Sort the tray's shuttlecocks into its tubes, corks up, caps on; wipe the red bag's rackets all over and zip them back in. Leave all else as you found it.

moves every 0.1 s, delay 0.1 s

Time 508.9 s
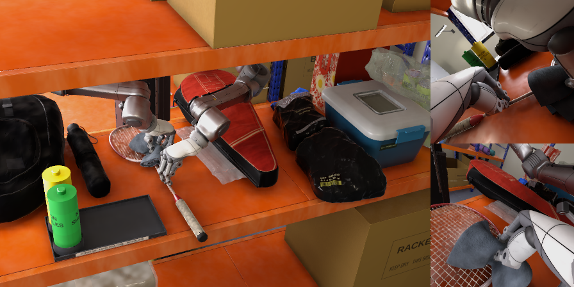C534 R463758626490598515581499559010t515527634i525552635m507554636r488551630e370694628 L474761590475596485580528552000t518454634i525445636m507445636r489449631e545719688

R490504489499502500500t507550477
Rt507550477
R498505499t507550477
Rt507550477
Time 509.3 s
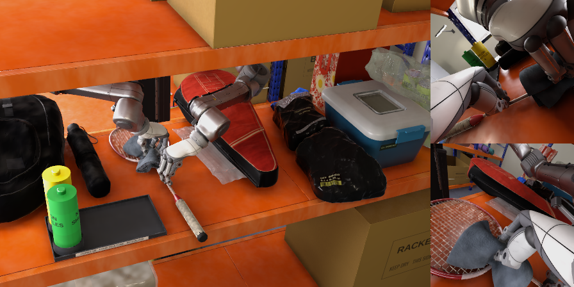C534 R460758622491599514582499558010t515527634i525552635m507554636r488551630e367693630 L474761590475596485580529552000t518454634i525445636m507445636r489449631e545719688

Rt507550477
Rt507550477
R495505499t507550477
R483505497501500502500t507550477
R470505497502499502500t507550477
R459505500503497503500t507550477
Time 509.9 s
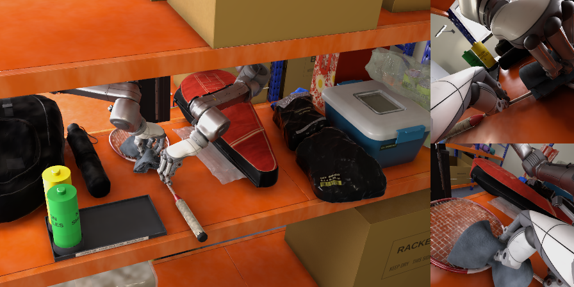C534 R455758622490598514581500559010t515527634i525552635m507554636r488551630e365692630 L474761590475596485580529552000t518454634i525445636m507445636r489449631e545719688

R454505505504496504500t507550477
R454506513505495505500t507550477r501497499
R457506521506494506500t507550477e480493510
R462505529507493507500t507550477e484493508
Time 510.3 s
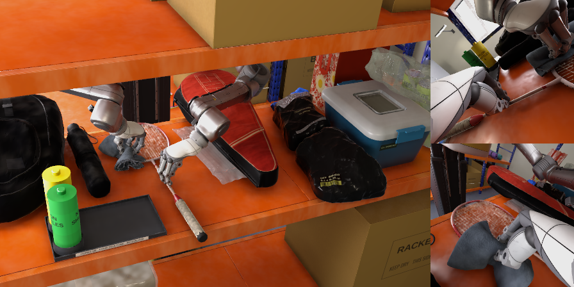C534 R438759626485597518577500564010t515527634i525552635m507554636r489550629e355690635 L474761590475596485580529552000t518454634i525445636m507445636r489449631e545719688

R467506536508492507500t507550477e487497506
R473506540508492508500t507550477
R478505544507492508500t507550477
R484505547507492508500t507550477
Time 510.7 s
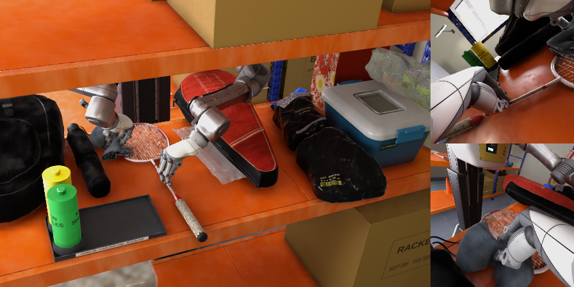C534 R426759640474594524570501572010t515527634i525552635m507553636r489549629e348687640 L474761590475596486580529552000t518454634i525445636m507445636r489449631e545719688

R490506549507492508500t507550477
R499506549507492508500t507550477
R507505548507493507500t507550477e518512488
R517505546506494505500t507550477
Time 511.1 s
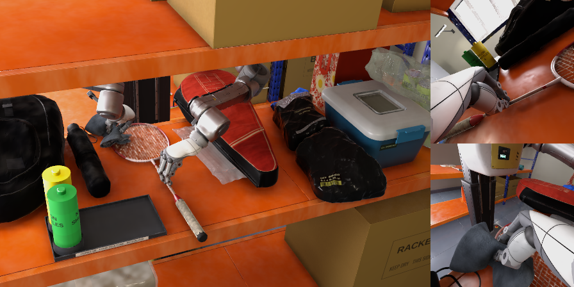C534 R424759660463589528562502579010t515526634i525551635m507552635r489547628e348688639 L474761590475596486580528552000t518454634i525445636m507445636r489449631e545719688

R526504541505495504500t507550477
R534504533t507550477
R540503524502500500500t507550477
R544503513500502498500t507550477
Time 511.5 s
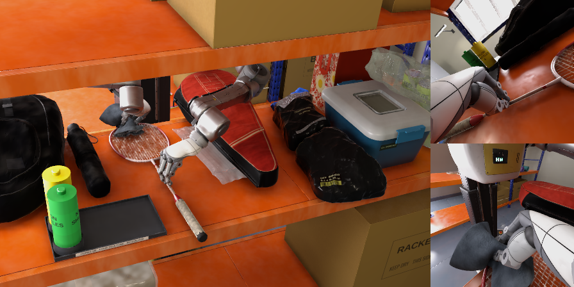C534 R436759674457586529558501581010t515526634i525551635m507552635r489547628e360694633 L474761590476596486580528552000t518454634i525445636m507445636r489449631e545720688

R546502502499503496500t507550477
R545502491498504495500t507550477e532509492
R542502481497506494500t507550477e523503494
R537501473496507493500t507550477
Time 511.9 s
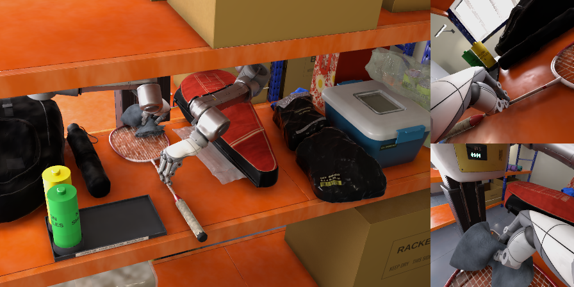C534 R455759672463589528563501578010t515526634i525552635m507553636r489548629e374698627 L474761590475596486580528552000t518454634i525445636m507445636r489449631e545719688

R532501467495507493500t507550477
R527501462495507493500t507550477
R522500459494508493500t507550477
R516501456494508493500t507550477
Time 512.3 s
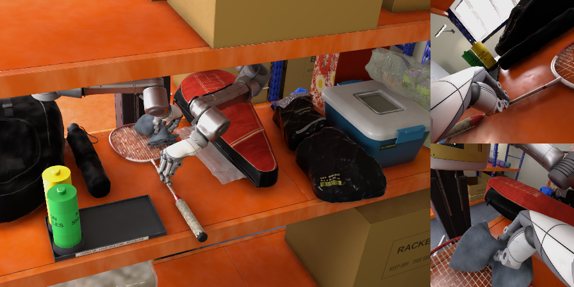C534 R467759657475594525571500571010t515526634i525552635m507553636r489549629e379698626 L474761590476596485580528552000t518454634i525445636m507445636r489449631e545719688

R509502455494508494500t507550477e495497501
R501502454494508495500t507550477
R493502454494507495500t507550477
R483502456495506496500t507550477
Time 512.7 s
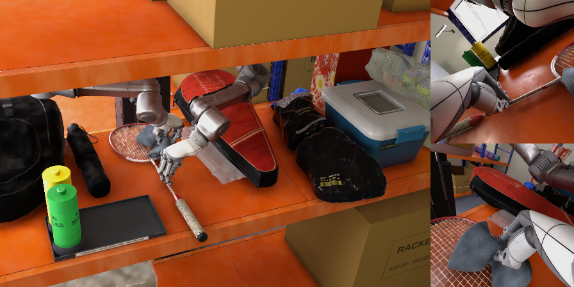C534 R469759638485597519578500563010t515527634i525552635m507554636r489550630e376696627 L474761590475596485580529552000t518454634i525445636m507445636r489449631e545719688

R475502461496504497500t507550477
R466503468t507550477
R462504476t507550477e478495508
R467504484500501501500t507550477e482495507
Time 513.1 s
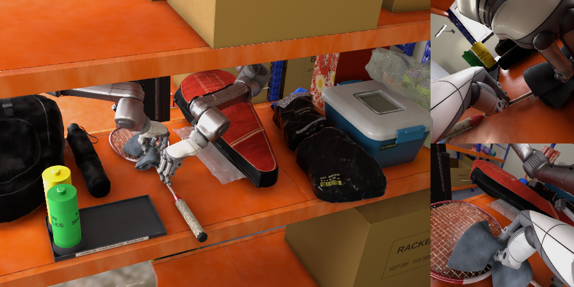C534 R458758624490598515580499560010t515527634i525552635m507554636r489551630e367695630 L474761590475596485580529552000t518454634i525445636m507445636r489449631e545719688

R480504489500502501500t507550477e490497504
R504504491499503500500t507550477
R523503491497505499500t507550477
R530503492497505499500t507550477r500496498
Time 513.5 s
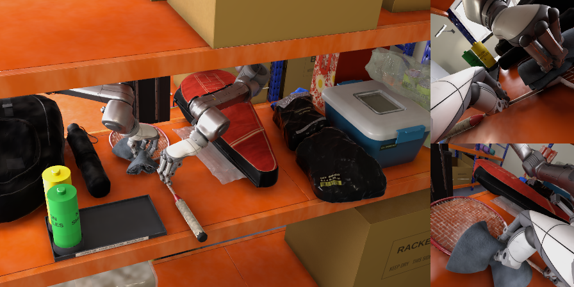C534 R453758619491599514582499558010t515527634i525551635m507554636r489551631e362693632 L474761590476596485580528552000t518454634i525445636m507445636r489449631e545719688

R525502495498504499500t507550477
R514501498t507550477
Rt507550477
R501501501t507550477
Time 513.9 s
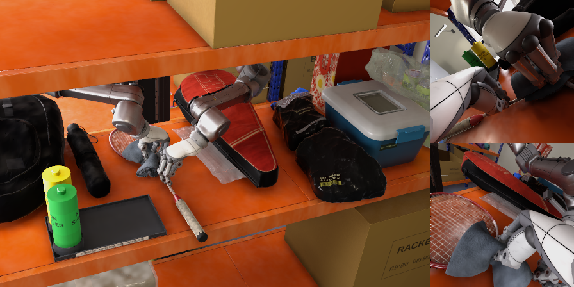C534 R461759616492599512584500554010t515527634i525551635m507554636r489551631e368695629 L474761590475596486580528552000t518454634i525445636m507445636r489449631e545719688

Rt507550477
Rt507550477
Rt507550477 L501501502t500497499i499505499m499504499r500499500
Rt507550477 L505489502t498508501i501493501m500492501r499489502
Rt507550477 L510477505501499500500t496524501i501477501m501479501r499469502
Rt507550477 L515467516500497499500t495532501i501465501m500468501r500468501e526484509
